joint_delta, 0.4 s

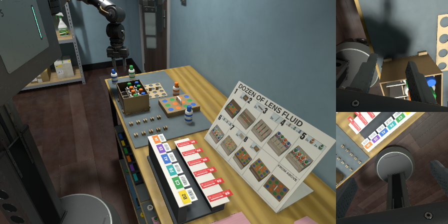R joints 151 -3 -146 91 -27 60 -173, 521 -83 562, 0 0 -100, 0 -100 0, 110. L joints 87 101 -118 119 -62 -13 17, 222 570 162, 0 -1 -100, 100 4 0, 44. Torso joints 885. Base. Camera 599 -632 730, -7 81 -58, 100 9 1

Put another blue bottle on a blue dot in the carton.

R499500499499500500499500 L493597501356527572227500 B500500500
